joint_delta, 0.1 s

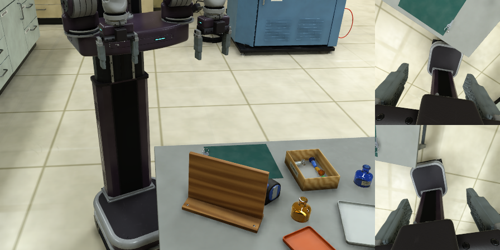R joints -9 2 16 130 0 31 9, 316 -149 356, 0 0 -100, 0 -100 0, 94. L joints -6 14 12 118 0 37 6, 384 150 360, 0 0 -100, 0 -100 0, 94. Torso joints 873. Base. Camera 1429 -508 795, -76 42 -50, 47 88 2

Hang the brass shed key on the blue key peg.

R500501500499500500500500 L500501500499500500499500 B495535456
